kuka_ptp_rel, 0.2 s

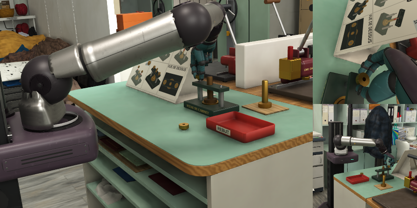R joints 25 72 86 75 -54 59 -33, 602 233 113, 0 -2 -100, 22 98 -2, 21, tips 15 28 124, 25 64 125, 6 65 125, -10 42 56, -22 41 51. Torso joints 620. Camera -53 -908 382, 38 89 -27, 91 -41 -7

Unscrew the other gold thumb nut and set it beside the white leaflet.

PTP_REL {A1 -7.56, A2 2.75, A3 2.25, A4 -13.33, A5 2.51, A6 16.74, A7 -22.39}
GRIP(6.0)
SET_ring({ring_x 0.4, ring_y 1.7, ring_z -0.5})
